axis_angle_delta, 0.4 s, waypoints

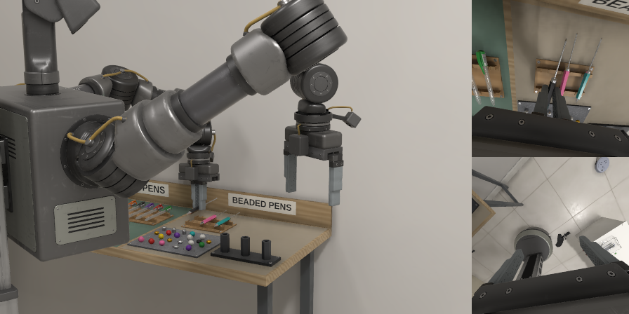R 428 -347 277, 0 0 -100, 0 -100 0, 110. L 628 349 57, -7 -10 -99, 36 -93 7, 11. Camera -478 -1349 640, 58 79 -21, 81 -59 -1

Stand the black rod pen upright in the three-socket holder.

right position: 0.0 0.0 0.0; rotation: -0.55 -0.73 -0.41 0.1
left position: -0.8 -7.9 4.8; rotation: -0.29 -0.78 -0.56 29.1; gripper: 0.9
